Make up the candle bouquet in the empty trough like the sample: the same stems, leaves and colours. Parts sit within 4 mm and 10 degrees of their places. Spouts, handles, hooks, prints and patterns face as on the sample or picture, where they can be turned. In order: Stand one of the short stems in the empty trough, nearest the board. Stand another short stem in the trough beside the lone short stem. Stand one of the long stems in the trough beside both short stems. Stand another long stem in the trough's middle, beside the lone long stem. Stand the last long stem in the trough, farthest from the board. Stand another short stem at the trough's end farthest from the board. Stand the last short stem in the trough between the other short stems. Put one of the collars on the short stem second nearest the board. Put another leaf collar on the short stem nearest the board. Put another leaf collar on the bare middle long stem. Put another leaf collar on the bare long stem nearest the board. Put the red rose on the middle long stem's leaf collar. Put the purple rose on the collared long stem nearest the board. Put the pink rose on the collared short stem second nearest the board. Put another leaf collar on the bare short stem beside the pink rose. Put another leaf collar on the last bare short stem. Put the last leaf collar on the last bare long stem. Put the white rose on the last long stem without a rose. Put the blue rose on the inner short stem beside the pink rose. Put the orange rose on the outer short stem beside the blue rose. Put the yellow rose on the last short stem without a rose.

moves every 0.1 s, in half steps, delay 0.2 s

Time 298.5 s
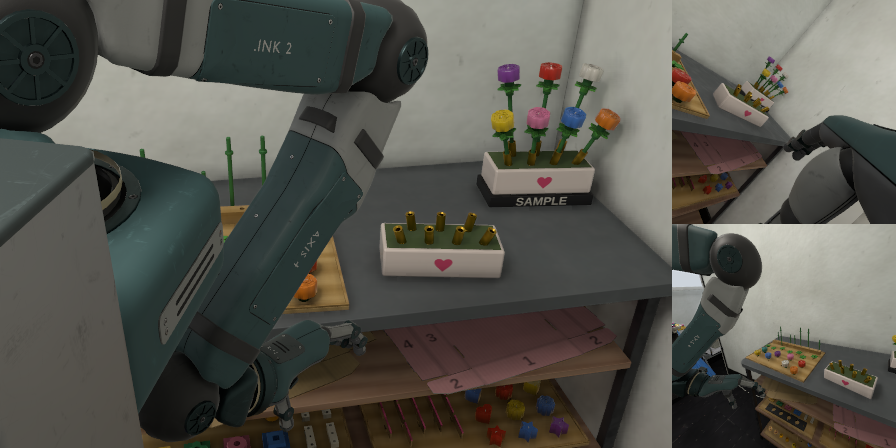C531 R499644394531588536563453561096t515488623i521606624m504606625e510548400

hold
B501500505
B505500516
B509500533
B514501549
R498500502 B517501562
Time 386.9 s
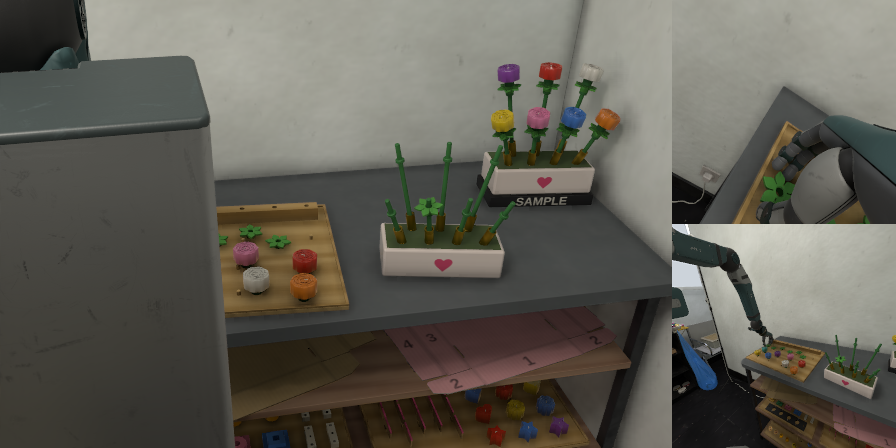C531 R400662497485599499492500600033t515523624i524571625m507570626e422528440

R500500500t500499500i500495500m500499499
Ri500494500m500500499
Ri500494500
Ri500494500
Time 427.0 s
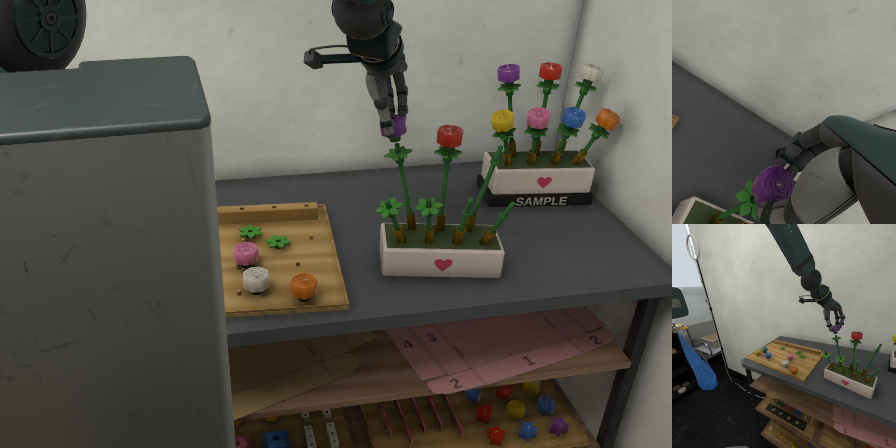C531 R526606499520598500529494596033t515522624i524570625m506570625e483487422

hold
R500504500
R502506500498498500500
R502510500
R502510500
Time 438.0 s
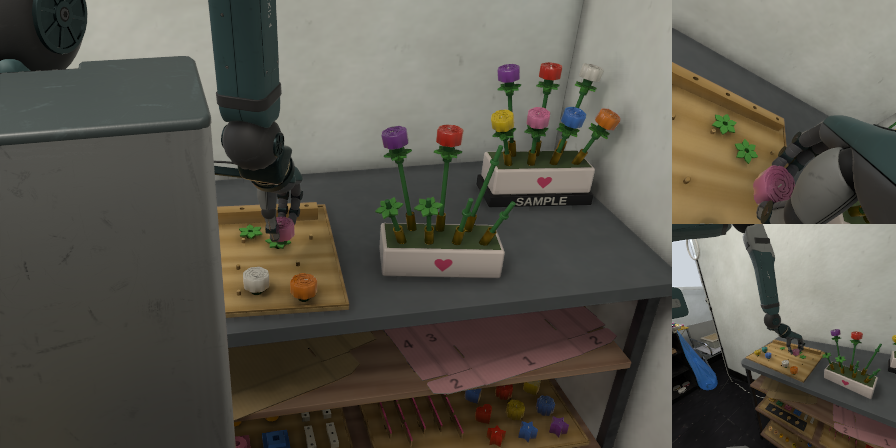C531 R488640479501600508538492592033t515523624i524571625m507571625e476502432

R612448488511524496500
R613450494511524496500
R611454498511522496500
R613458504509520496500
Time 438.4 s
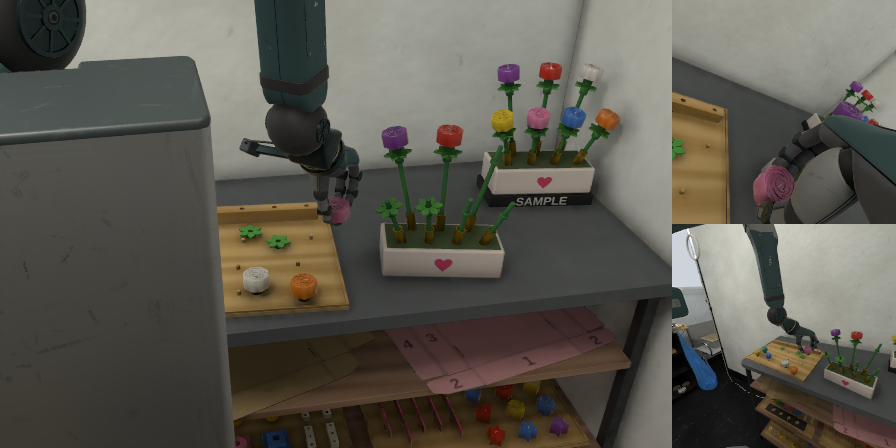C531 R510629476505599516553484583033t515523624i524571625m507571625e486495424

R606464513508518497500
R597476519508514497500
R572492517506510497500
R541508511
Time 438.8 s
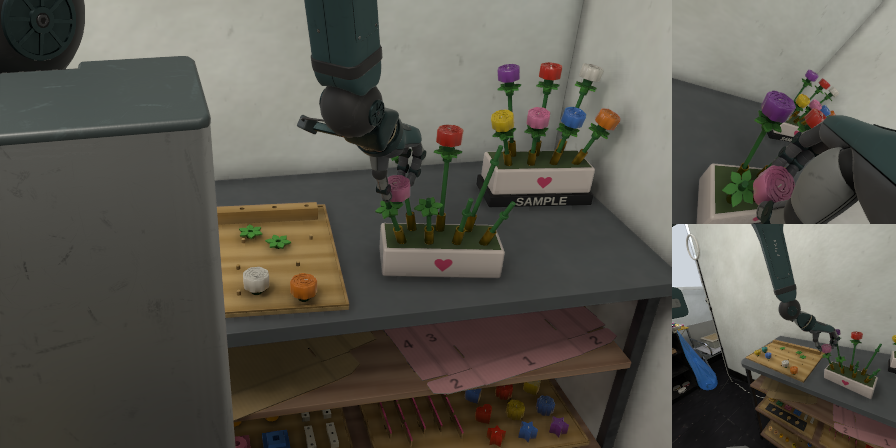C531 R532621478510597521564478573033t515523624i524571625m507571625e493494419

R513514506
R502510502
hold
hold
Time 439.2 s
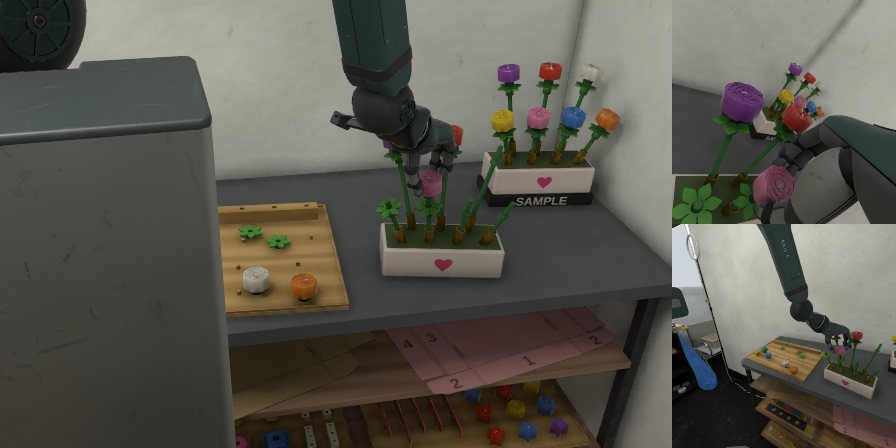C531 R539622480511597522566476571033t515523624i524571625m507571625e495497419

R500504498502502500500
R500508500504504501500
R500510500
R502510502
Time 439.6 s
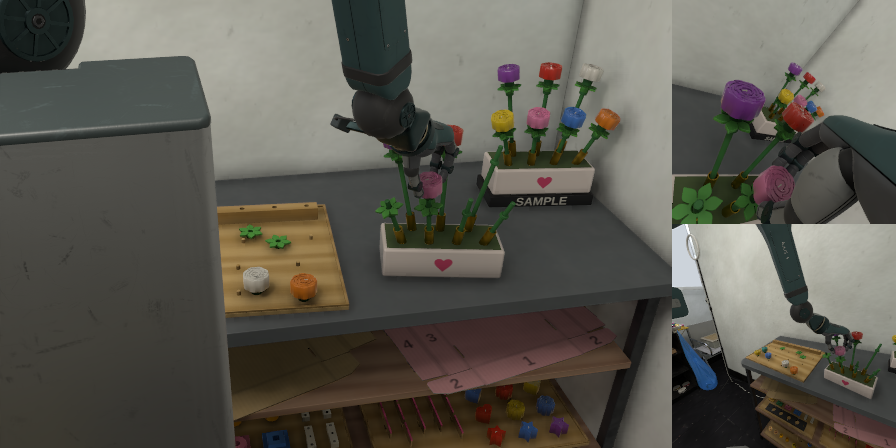C531 R539623480511596524567475570033t515523624i524571625m507571625e496498419

R503510504
R501510504
R501512504
R503516506
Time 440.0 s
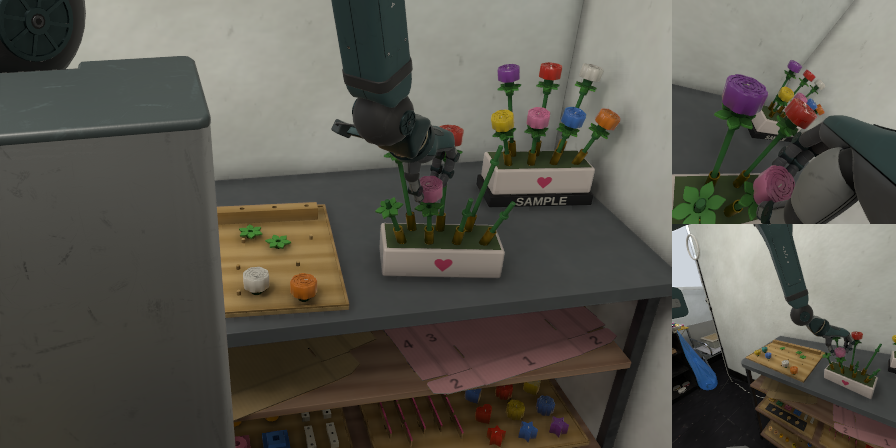C531 R540625481511596524567475569033t515523624i524571625m507571625e496500420

R503518506
R501518504
R500514502
hold
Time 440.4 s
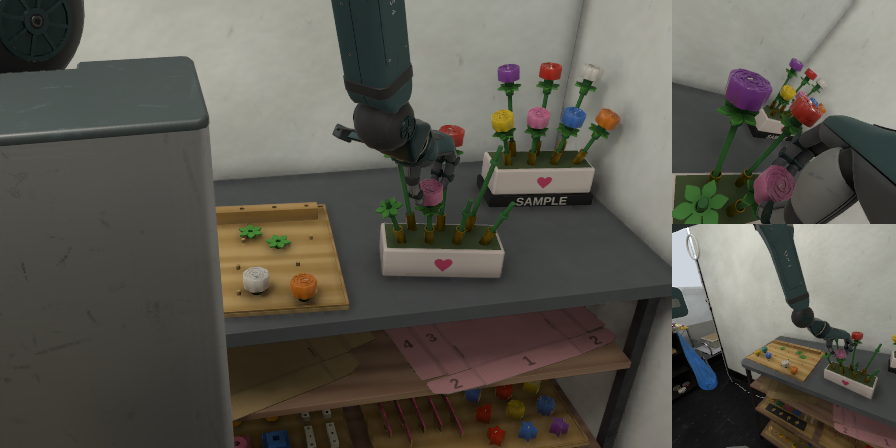C531 R540627482511596524567474569033t515523624i524571625m507571625e497503421

hold
hold
hold
hold
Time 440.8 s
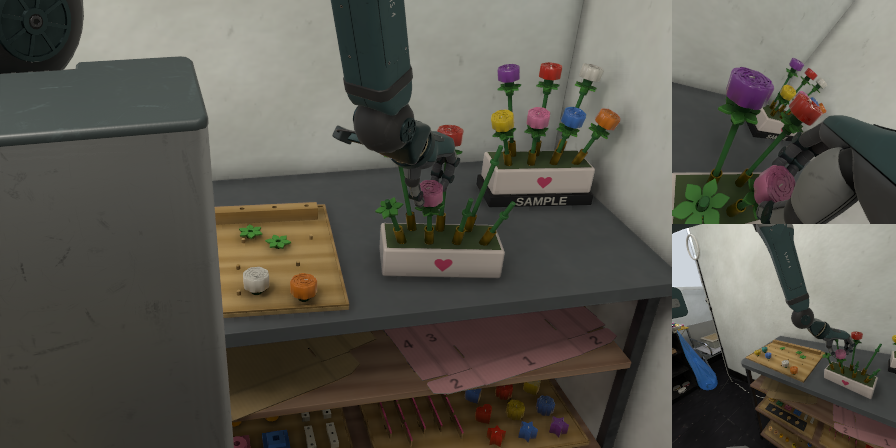C531 R540627482512596525567474569033t515523624i524571625m507571625e497503421

Rt500514497i500493498
hold
hold
hold
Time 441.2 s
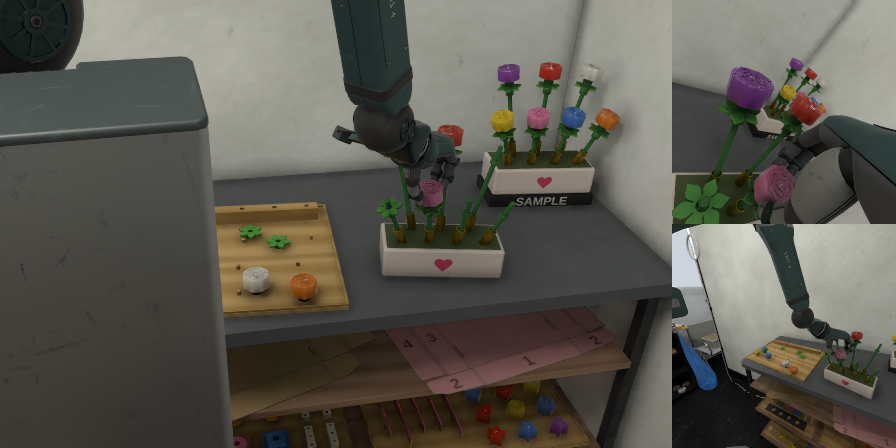C531 R540627482512596525567474569033t515523624i524570625m507571625e497503421

hold
R498506502t500509499i499496500m500495499
R498502500t500501500i500499500m500499500
Rt500498500i500502500m500502500
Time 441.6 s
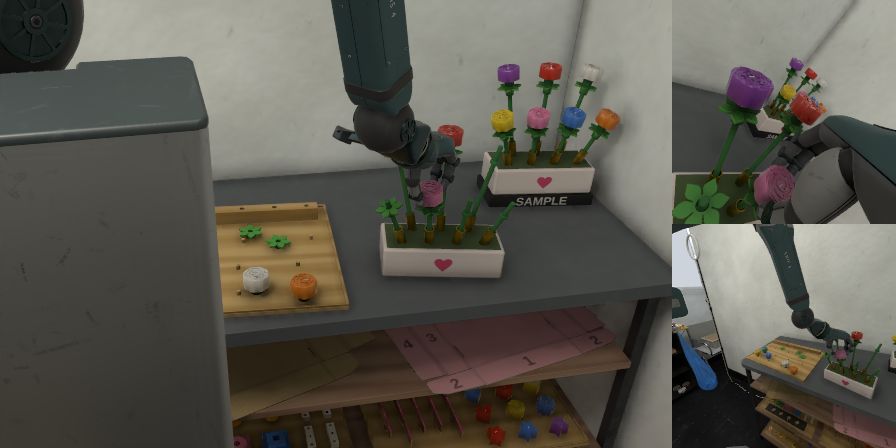C531 R540627481511596524567474569033t515522624i525571625m507571625e497503421

R500502500t500497500i500504500m500504500
Rt500494500i500507500m500507500
R500496500m500507500
R497480496i499504500m500504500
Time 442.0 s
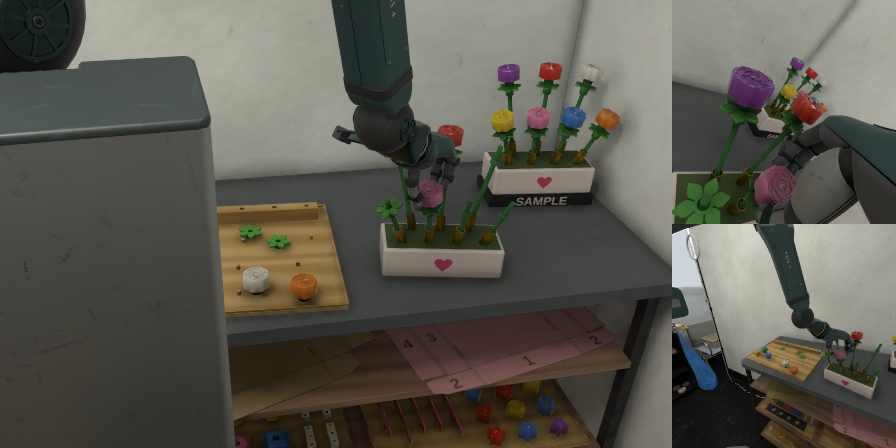C531 R540627481511596524567475569042t515518624i525575625m507575625e497502420

R492464491t500502500i499499500m500498500
R475458484498498500500
R452464480498496502500i500498500
R425482481497492505500
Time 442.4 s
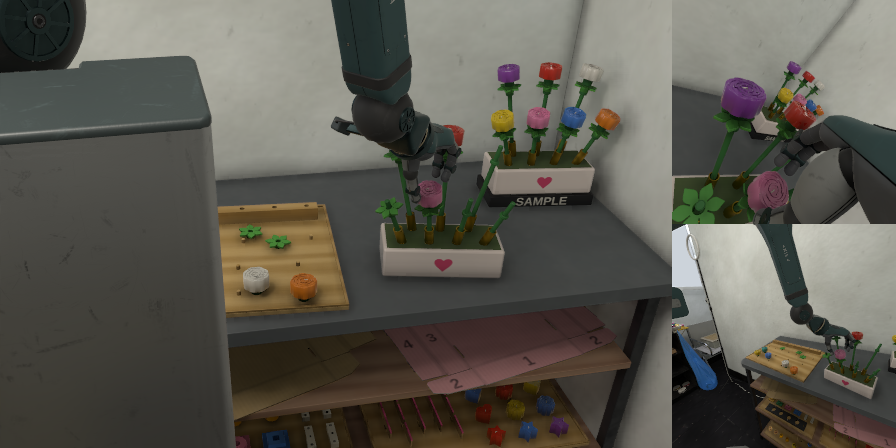C531 R538621480511596524567475570045t515517624i524577625m507577625e495496419

R404502485497490507500
R395520495496486509500
R393528505496486509500
R397534517494484509500
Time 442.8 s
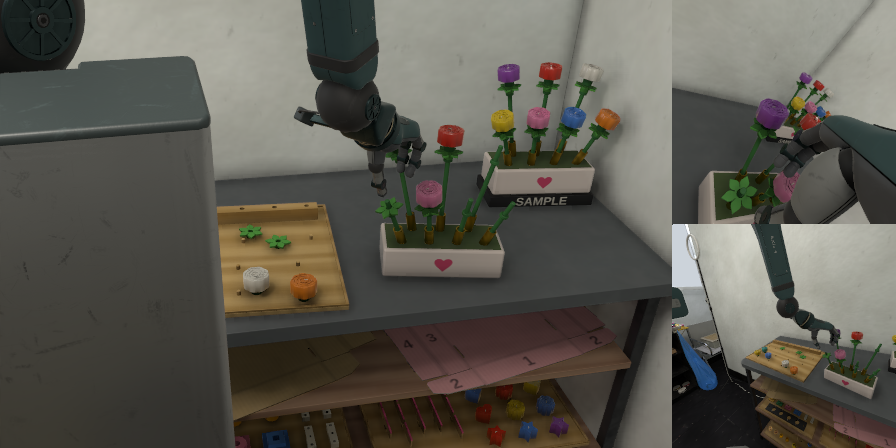C531 R520621477506597523563479575043t515518624i524576625m507576625e488491421

R399538525494484509500
R403542536494482509500
R406546542493482507500
R411546549493484507500
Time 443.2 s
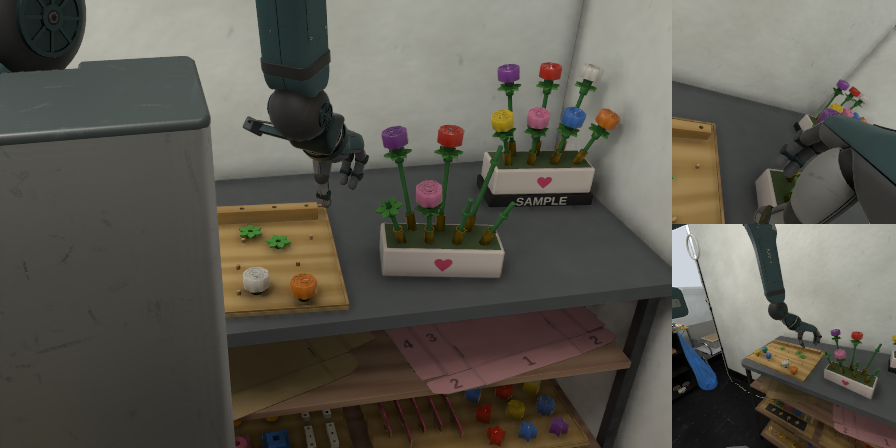C531 R500628481497598518555486582043t515518624i524576625m507576625e480495428

R414548554493486507500
R422550561493486507500
R427552566493486507500
R433556569493488505500
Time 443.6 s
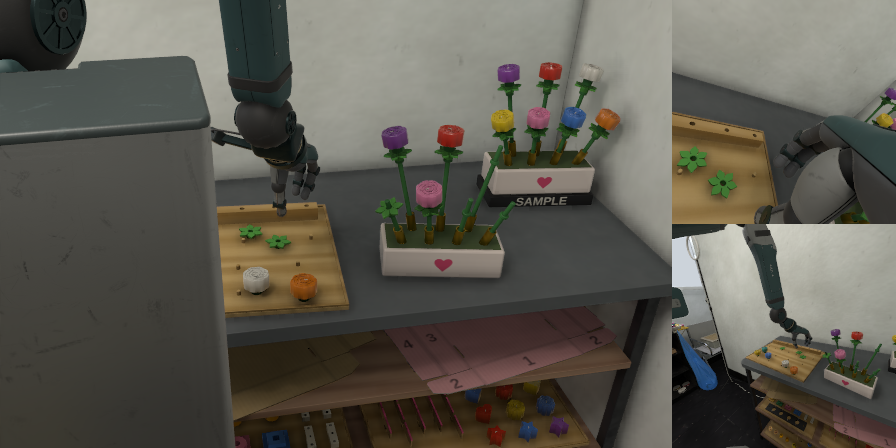C531 R483638492491599513546493588043t515518624i524576625m507576625e470504435

R442560570493490505500
R454560559494492503500
R468556545498494502500
R484542525
